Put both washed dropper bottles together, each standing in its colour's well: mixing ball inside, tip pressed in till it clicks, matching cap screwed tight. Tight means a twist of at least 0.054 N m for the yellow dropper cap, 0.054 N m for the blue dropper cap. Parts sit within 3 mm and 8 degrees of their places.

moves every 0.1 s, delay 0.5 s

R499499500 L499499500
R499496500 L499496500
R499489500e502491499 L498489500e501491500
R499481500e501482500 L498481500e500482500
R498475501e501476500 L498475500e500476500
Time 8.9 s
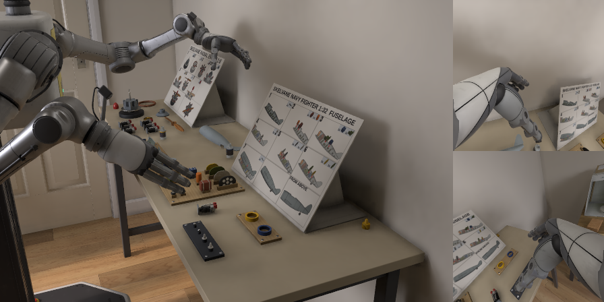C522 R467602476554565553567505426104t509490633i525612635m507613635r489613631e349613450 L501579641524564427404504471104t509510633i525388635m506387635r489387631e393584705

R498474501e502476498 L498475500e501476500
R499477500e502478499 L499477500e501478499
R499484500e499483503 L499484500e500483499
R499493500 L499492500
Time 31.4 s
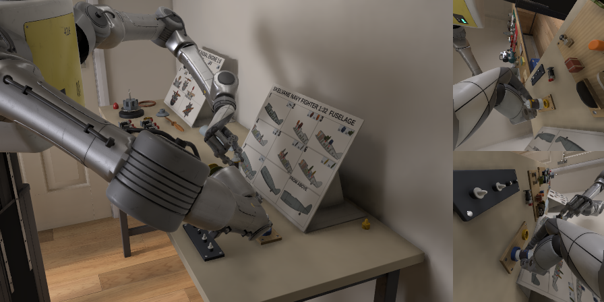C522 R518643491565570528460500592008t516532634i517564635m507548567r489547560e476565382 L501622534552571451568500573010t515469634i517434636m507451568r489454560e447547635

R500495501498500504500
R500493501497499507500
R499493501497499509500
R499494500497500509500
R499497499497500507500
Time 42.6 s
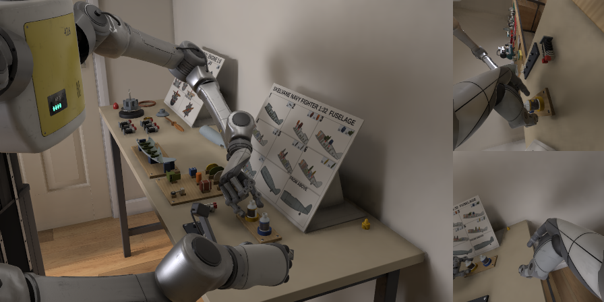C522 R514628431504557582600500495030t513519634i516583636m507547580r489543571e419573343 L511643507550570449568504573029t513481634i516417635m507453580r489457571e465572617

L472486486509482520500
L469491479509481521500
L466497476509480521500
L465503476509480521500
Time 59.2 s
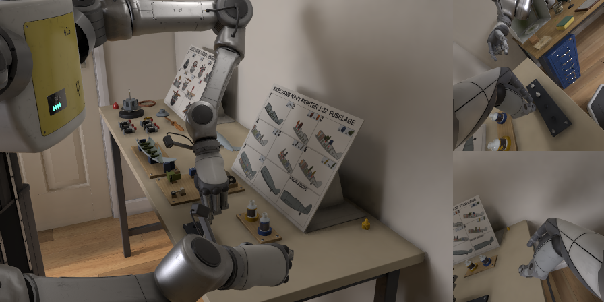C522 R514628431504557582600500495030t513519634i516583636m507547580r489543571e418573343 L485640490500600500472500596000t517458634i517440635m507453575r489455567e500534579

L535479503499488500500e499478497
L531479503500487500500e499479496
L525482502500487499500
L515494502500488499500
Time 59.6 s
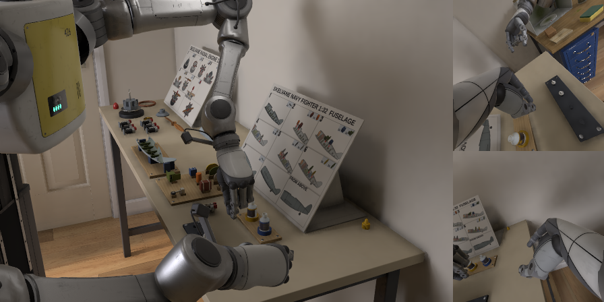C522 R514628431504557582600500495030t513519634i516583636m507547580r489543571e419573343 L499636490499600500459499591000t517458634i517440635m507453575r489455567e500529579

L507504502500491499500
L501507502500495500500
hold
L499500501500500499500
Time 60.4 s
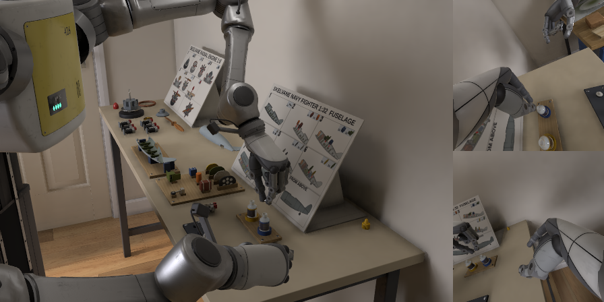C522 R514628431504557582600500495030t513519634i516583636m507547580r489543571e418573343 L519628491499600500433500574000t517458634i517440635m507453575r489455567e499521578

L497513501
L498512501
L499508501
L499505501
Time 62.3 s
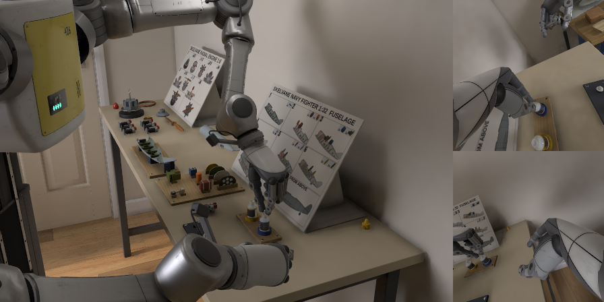C522 R514628431504557582600500495030t513519634i516583636m507547580r489543571e418573343 L519635491500600500433500574000t517458634i517440635m507453575r489455567e500528578

Lt499505500i499495500
Lt499508500i499492500m500500502r500501502
Lr500501503
Lm500500502r500501504
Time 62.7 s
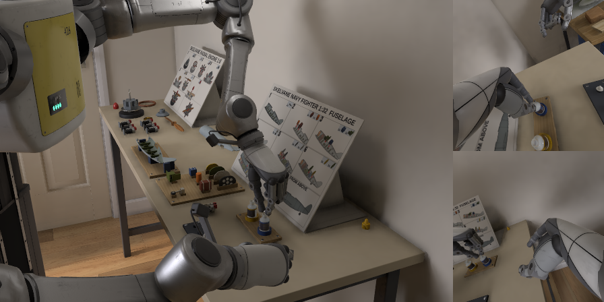C522 R514628431504557582600500495030t513519634i516583636m507547580r489543571e418573343 L519635491500600500433500574000t517459635i517439636m507453575r489455567e500528578

Lm500500502
Lm500500502
Lm500500502
hold
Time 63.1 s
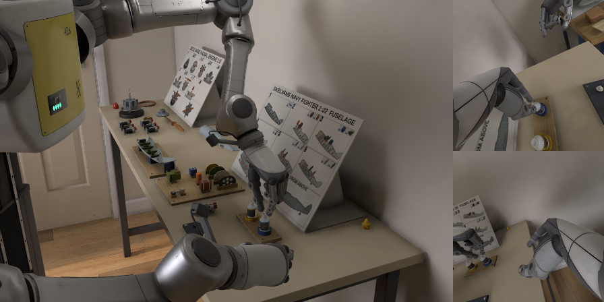C522 R514628431504557582600500495030t513519634i516583636m507547580r489543571e418573343 L519635491500600500433500574002t516462635i517437636m507453575r489455567e500528578

hold
hold
hold
hold
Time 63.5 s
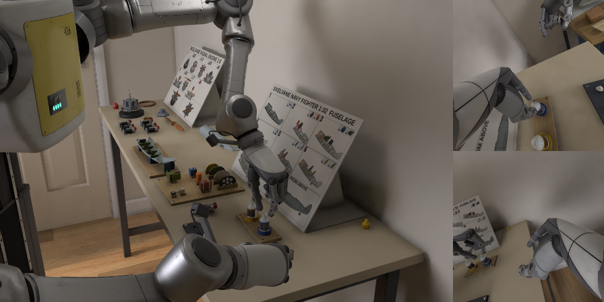C522 R514628431504557582600500495030t513519634i516583636m507547580r489543571e418573343 L519635491500600500433500574010t516468635i517431636m507453579r489457571e500528578

hold
hold
L497494500500501500500
L494485499500504500500e500483496
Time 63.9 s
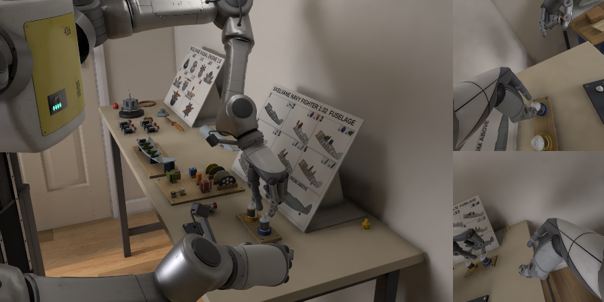C522 R514628431504557582600500495030t513519634i516583636m507547580r489543571e418573343 L519635491500600500433500574010t515468635i516431636m507453580r489457571e500528578

L485485495500508500500e500485495
L471497490500511500500e502498493
L460508486500513500500e504512491
L454510485500513500500e505516489
L454506487500512500500e505511489
L456502490500512500500
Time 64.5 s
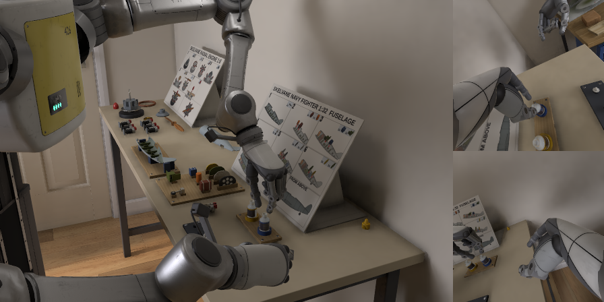C522 R514628431504557582600500495030t513519634i516583636m507547580r489543571e418573343 L517631490500600500436500577010t515468635i516431636m507453580r489457571e500525578

L461499493500512500500
L468499496500514501500
L478503499500512501500
L490510501500507500500
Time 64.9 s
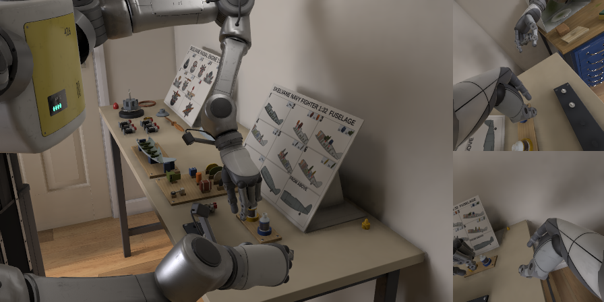C522 R514628431504557582600500495030t513519634i516583636m507547580r489543571e418573343 L503634485500600500449500586010t515468635i516431636m507453580r489457571e501527574

L497511501500503500500
hold
L499500501
hold
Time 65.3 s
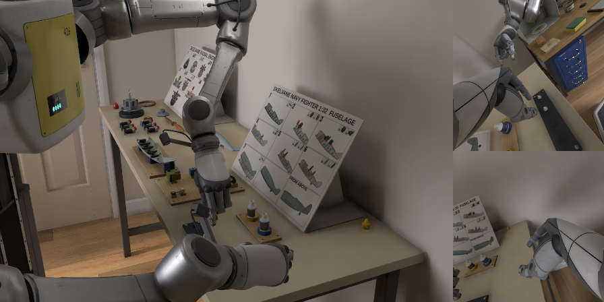C522 R513628431504557582600500495030t513519634i516583636m507547580r489543571e418573343 L486634481500600500468500595010t515468635i516431636m507453580r489457571e503530570

hold
hold
L499506501500501500500t500498500i500502500e502504498
L498513501e501512497
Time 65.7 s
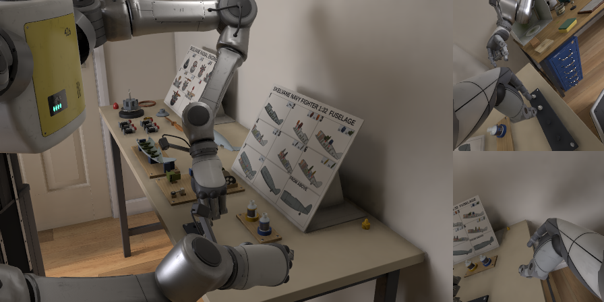C522 R514628431504557582600500495030t513519634i516583636m507547580r489543571e419573343 L485638481500600500472500596010t515468635i516431636m507453580r489457571e503533570

L497515500e500517499
L497514501500500501500e499517500
L498511501e500510499
L498509501e500508501
Le500505499
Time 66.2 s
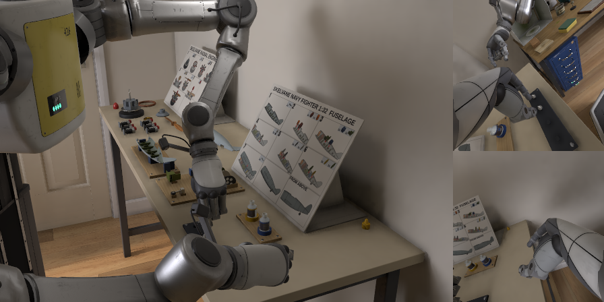C522 R514628431504557582600500495030t513519634i516583636m507547580r489543571e419573343 L484638481500600500472500596010t516468635i516431636m507453580r489457571e503533570

L499500501
hold
hold
Lt500497500i500503500
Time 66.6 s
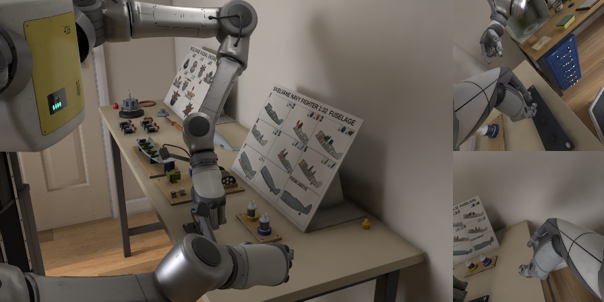C522 R514628431504557582600500495030t513519634i516583636m507547580r489543571e418573343 L484645481499600500472499596007t516466635i517432636m507453580r489457571e503539569

Lt501494500i501506500
Li501506500
Lt501494500i501507500
Lt501495500i501506500
Lt500498499i500503499
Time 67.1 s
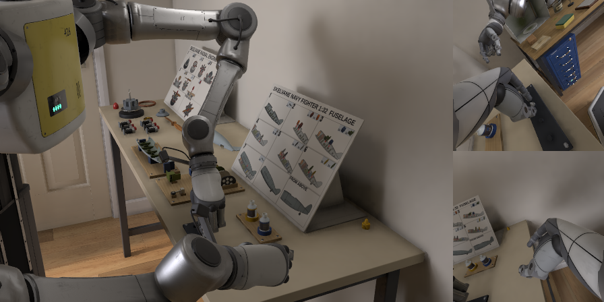C522 R514628431504557582600500495030t513519634i516583636m507547580r489543571e419573343 L483646481499600500472499596007t516466635i517432636m507453580r489457571e503541569

Lt501495498i501506498m500500498r500500498
Lm500500496r500500497
Lt501492498i501506498r500500497
Lt501493498m500500497r500500497
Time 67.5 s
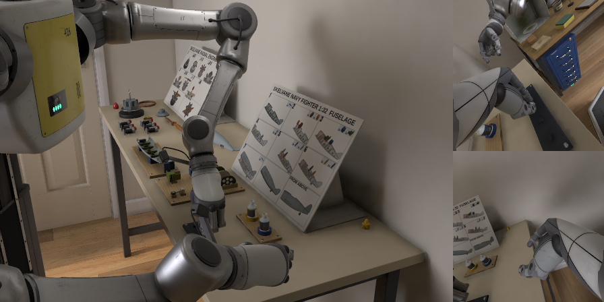C522 R514628431504557582600500495030t513519634i516583636m507547580r489543571e419573343 L483646481499600500472499596000t517461635i517438636m507453580r489457571e503541569

Lm500500497r500499497
hold
hold
Rt500501500i500499500 L499496501
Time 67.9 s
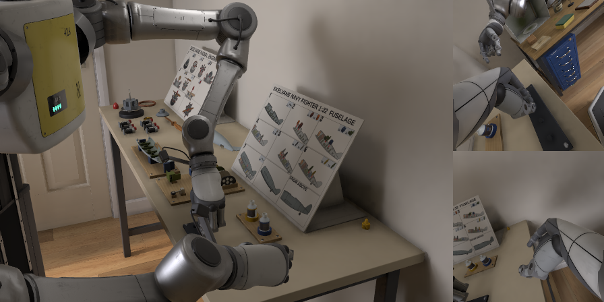C522 R514628431504557582600500495030t513519634i516583636m507547580r489543571e419573343 L483646481499600500472499596000t517459634i518441636m507453578r489457569e503540569

L500491501
L501487501
R499499503t500501500 L503485503499499500500
R497502514500504500500 L510487508499498500500
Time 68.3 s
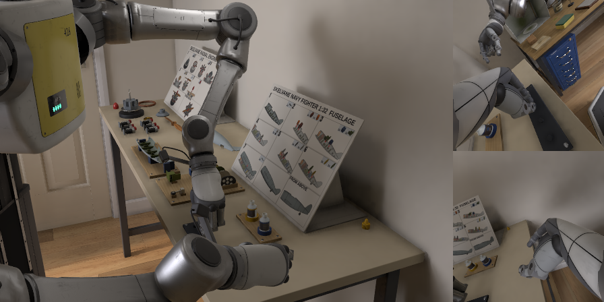C522 R514628431504557582600500495030t513519634i516583636m507547580r489543571e419573343 L483646481499600500472499596000t517459634i518441636m507453574r489456566e503540569

R495505528501509500500e498527512 L517490513500498500500
R495509541501514499500e497543521 L523492518500498500500
R495511549501517499500 L526493521500498500500
R493511554501519499500 L528491524500498500500
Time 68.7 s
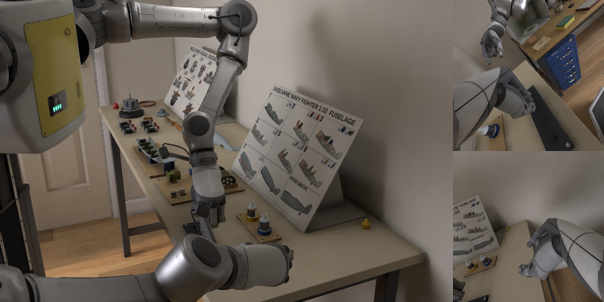C522 R514628431504557582600500495029t513519634i517582636m507547580r489543571e419573343 L484643481500600500472499596000t517458634i518441636m507453574r489456565e503538569

R490510557502519499500e495565551 L530487526500497500500e490482522
R485509558502519499500e493564560 L531482528500497499500e488478523
R481507558501519499500e490560567 L529478529500497499500e487477523
R477505557501519499500e486554574 L525477528500497500500e486478521
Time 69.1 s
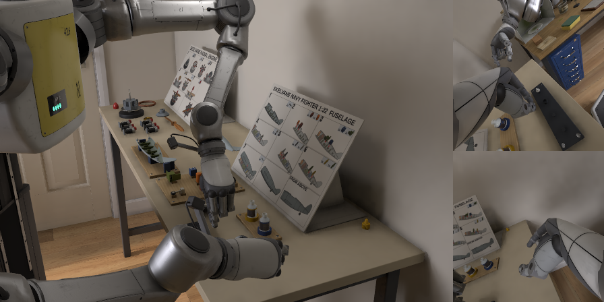C522 R513630441513556582599500484028t514520634i517582636m507547580r489543571e418583348 L490638486499600500470500595000t517458634i518441636m507453574r489456565e501532576

R475504556501519499500e483547579 L519481524500497500500e488481517
R477505553502519499500e482538580 L512493517500498500500
R482506548502518499500e484528577 L506504509500498500500
R492509541501517499500e490519570 L503506503
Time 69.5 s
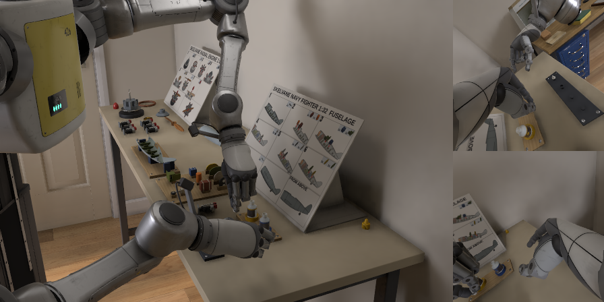C522 R510635463535554577591500458028t514520634i517582636m507547580r489543571e415609367 L503633496500600500466500594000t517458634i518441636m507453574r489456565e497525586

R501511533501515499500e498511559 L500503500
R507510522501509500500
R509508512
R506505504500501500500
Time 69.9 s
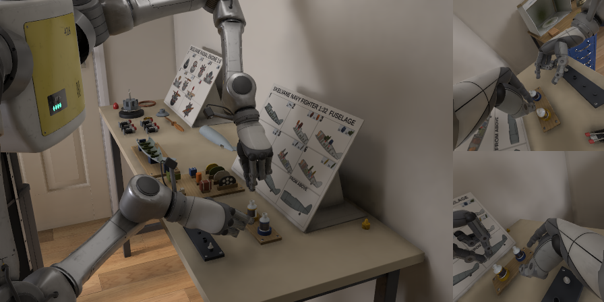C522 R502636485555552565576500435028t514520634i517582636m507547580r489543571e408628398 L512627506500600499463501593000t517458634i518441636m507453574r489456565e492518594

hold
R499499500
hold
hold
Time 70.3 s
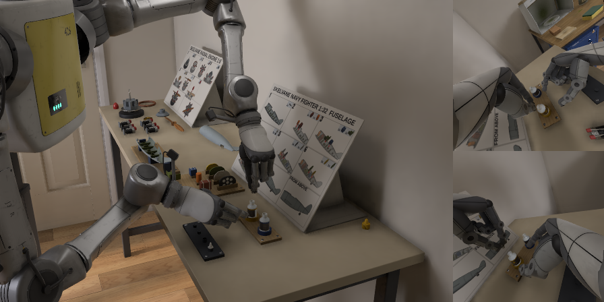C522 R502641499568550553561500421028t514520634i517582636m507547580r489543571e406634422 L513629507500600499462501592000t517458634i518441636m507453574r489456565e492520595

hold
hold
hold
R499499498 L499498498
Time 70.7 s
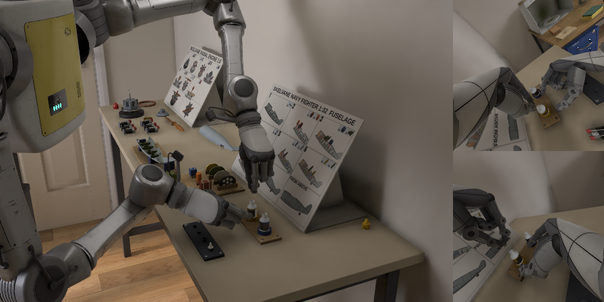C522 R504642501569550552561500420028t514520634i517582636m507547580r489543571e407634424 L513628507500600499462501592000t517458634i518441636m507453574r489456565e492520595

L499498497
hold
hold
hold
R504502503 L497504500
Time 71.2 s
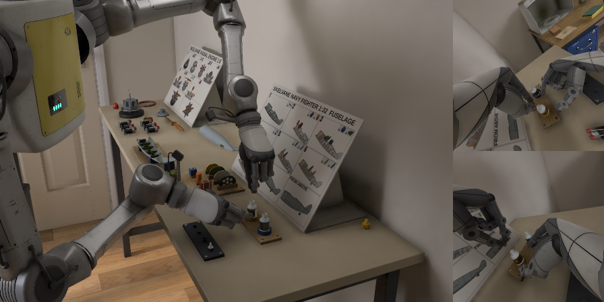C522 R504642501569550552561500421028t514520634i517582636m507547580r489543571e408634424 L513628507500600499462501592000t517458634i518441636m507453574r489456565e492520595

R509505506 L496508500501499500500
R512506508 L497509499
R512506508 L498507499
R510505507 L498504499
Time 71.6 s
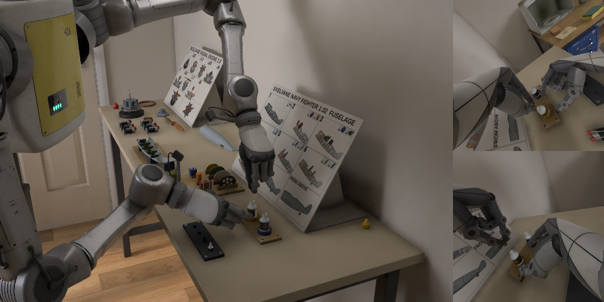C522 R504642500569550552561500421028t514520634i517582636m507547580r489543571e407634424 L513628507500600499462501592000t517458634i518441636m507453574r489456565e492520594

R507503505 L499502499
R503501502 L499500499
R500499500501499499500
R499499499
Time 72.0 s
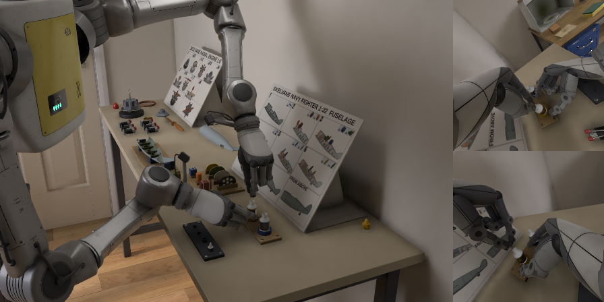C522 R508644503569550552561500421028t514520634i517582636m507547580r489543571e410634427 L512631507500600500461500592000t517458634i518441636m507453574r489456565e492522594

R499499499500500500500
hold
hold
Rt500501500i500497500
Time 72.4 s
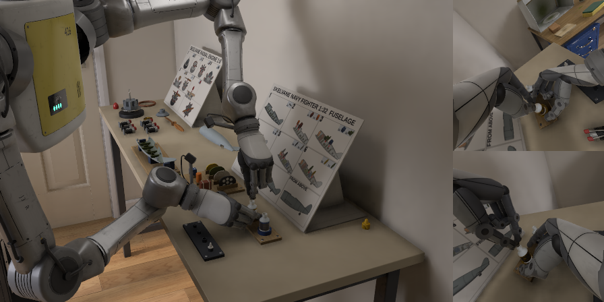C522 R511646505569550552561500421028t514520634i517582636m507547580r489543571e413633429 L512633507500600500461500592000t517458634i518441636m507453574r489456565e493524594

Rt501504500i500494500
Ri500494500 Lt500494499i501507498
Rt501504500i500494500
Rt501504500i500494499
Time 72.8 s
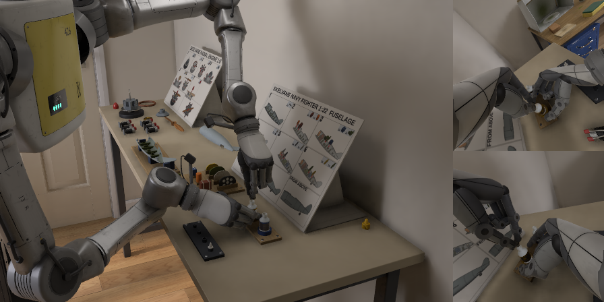C522 R511646505569550553561500421028t514520634i517582636m507547580r489543571e413633429 L512632507500600500461500592000t517458634i518441636m507453574r489456565e493523594

Ri500494499
Rt501504500i500494500
Rt501504500
Rt501504500i500496500
Rt500504500i500494500
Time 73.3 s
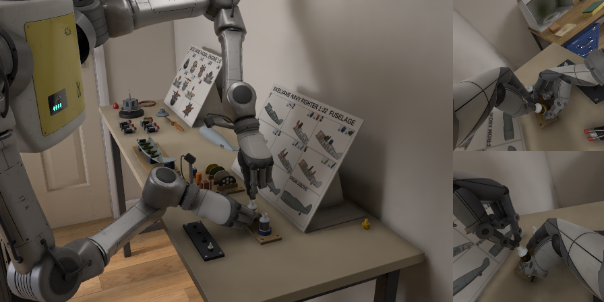C522 R511646505569550553561500421021t514524634i517575636m507547580r489543571e413633429 L512633507500600500461500592000t517459635i518441636m507453574r489456565e493523594

R499500499t500499500
R499501499t500507499i501493498m500500499
R499502499t501516496i502486495m500500497r500500497
Rt502523493i503480492m500500496
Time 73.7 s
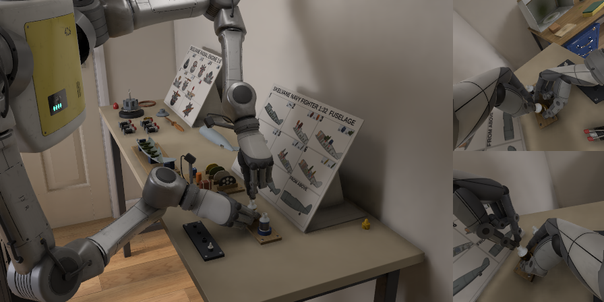C522 R511646505569550553561500421013t515528634i517569636m507547580r489543571e413633429 L512633507500600500461500592000t517459635i518441636m507453574r489456565e493523594

Rt502522493i503481492r500500497
Rt502523493i504479492m500500497r500500497
R500502499t502522493m500500497r500500497
Rt502522493m500500497r500500497
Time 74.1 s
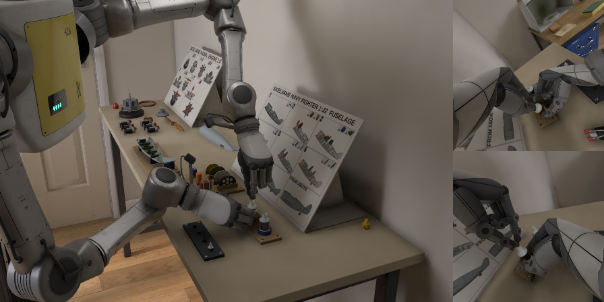C522 R511646505569550553561500421012t515529634i517566636m507547580r489543571e412633429 L512632507500600500461500592000t517459635i518441636m507453574r489456565e493523594

Rt502522493m500500497r500501497
Rt502522493m500500497r500501497
Rt502522494m500500497r500501497
Rt502522494m500500497
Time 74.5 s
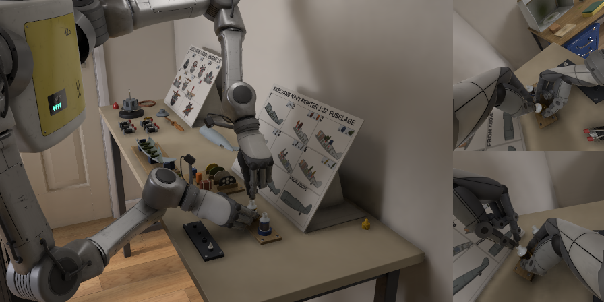C522 R511646505569550553561500421009t515531634i517565635m507547576r489543567e412633429 L512632507500600500461500592000t517459635i518441636m507453574r489456565e493524594

Rt502522493m500500497r500501498
Rt502522493m500501498
Rt502522493m500501498r500502499
Rt502522493
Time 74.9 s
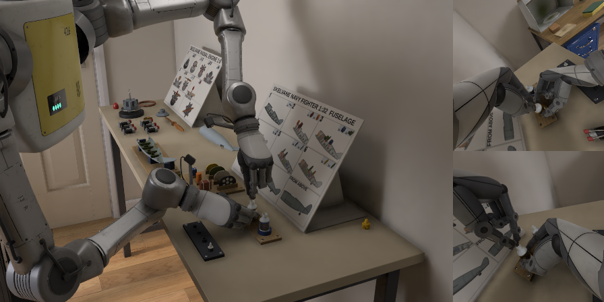C522 R511646505569550553561500421009t515531634i518565636m507547573r489544564e412633429 L512632507500600500461500592000t517459635i518441636m507453574r489456565e493524594

Rt502522493m500501499 L500500499
Rt502522493 L501501499
Rt502522493
Rt503522493 L500501500
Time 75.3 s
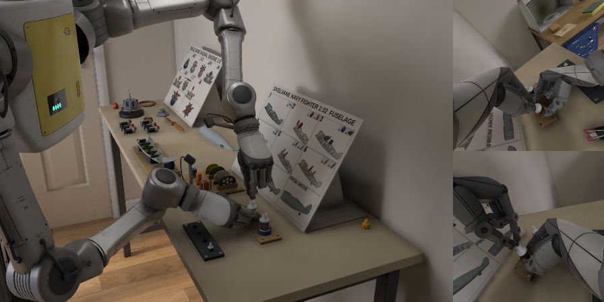C522 R511646505569550553561500421009t515531634i518565636m507547569r489545561e412633429 L512632507500600500461500592000t517459635i518441636m507453574r489456565e493524594

Rt503522493 L499502499
Rt503522493 L499503499
L499503499
L499503500
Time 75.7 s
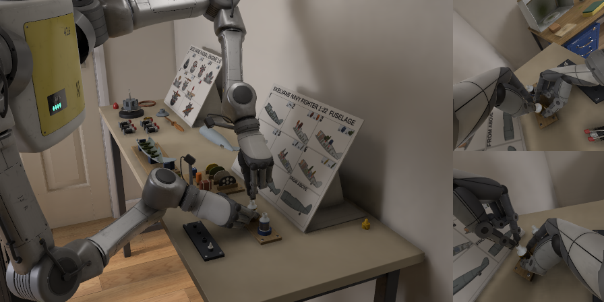C522 R511646505569550553561500421010t515531634i518565636m507548568r489547560e412633429 L512633507500600500461500592000t517459635i518441636m507453574r489456565e493524594

L499504500
L499504499
L499505499
L499506500
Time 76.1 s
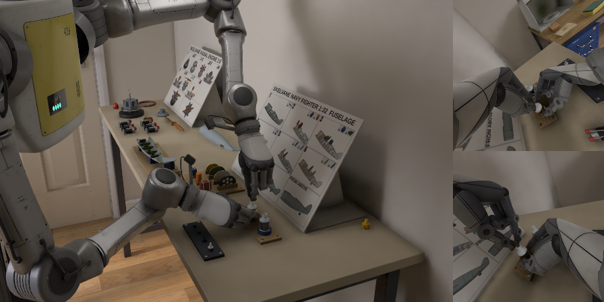C522 R511646505569550553561500421010t515531634i518566636m507549567r489547560e412633429 L512634507500600500461500592000t517459635i518441636m507453574r489456565e493525594

hold
L499504500
L499502500t500493498i500505499
L499500500
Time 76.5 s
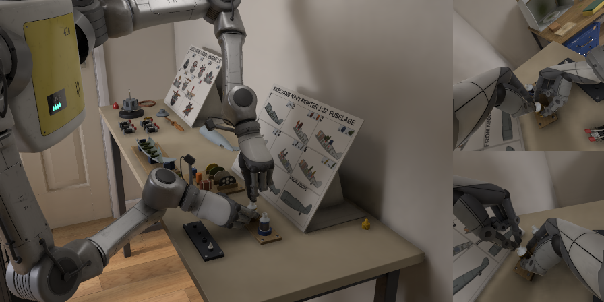C522 R511646505569550553561500421010t515531634i518566636m507549567r489547560e412633429 L512635507500600500461500592000t517459635i518441636m507453574r489456565e493526594

L499500499
hold
hold
hold
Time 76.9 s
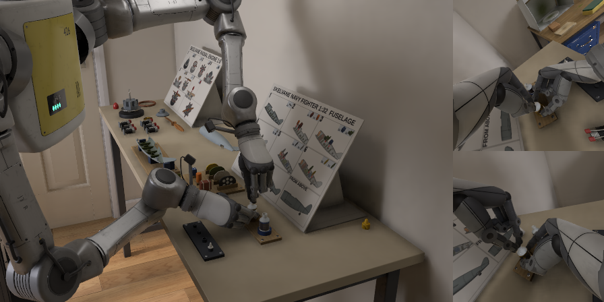C522 R511646505569550553561500421010t515531634i518566636m507549567r489547560e412633429 L512635507500600500461500592000t517459635i518441636m507453574r489456565e493527594

Lt500497499i500503499
Lt500501500i500501500
Li500499500
hold
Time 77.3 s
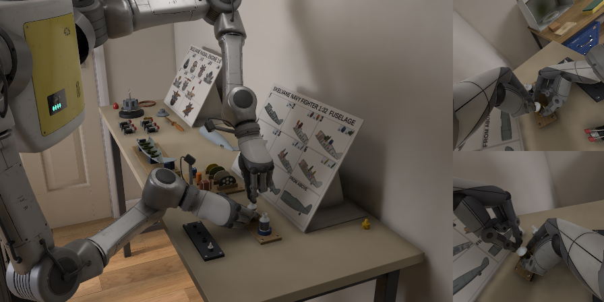C522 R511646505569550553561500421010t515531634i518566636m507549567r489547560e412633429 L512635507500600500461500592000t517459635i517441636m507453574r489456565e493526594

Lt500501500i500498500
R500502499
Lt499504499i499492499
Lt499508499i499486498m500500503r500501503
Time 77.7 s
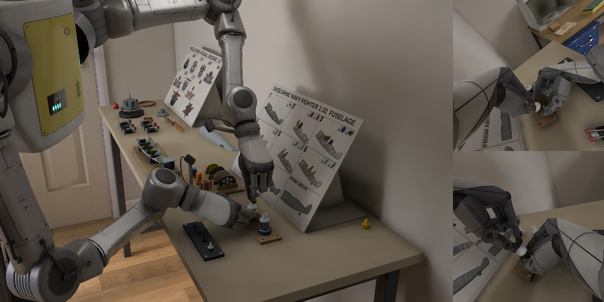C522 R511646505569550553561500421010t515531634i518566636m507549567r489547560e412633429 L512635507500600500461500592000t517459635i517441636m507453574r489456565e493526594

Lt498510499i497478498m500500505r500501504
Lt498510500i498483499m500500505r500501505
Lt498509500i499491501r500500503
Lt499505500i501500501m500500502r500500502
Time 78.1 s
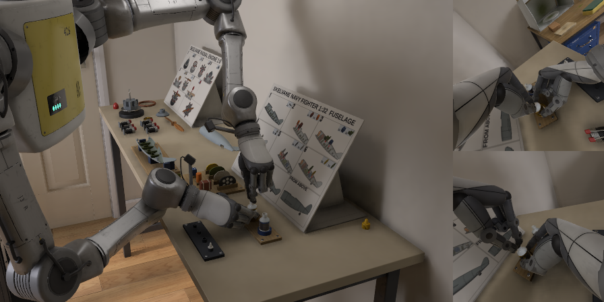C522 R511646505569550553561500421010t515531634i518565636m507549567r489547560e412633429 L512635506500600500461500592000t517461635i518442636m507453574r489456565e493526594

Li501502501
hold
hold
hold
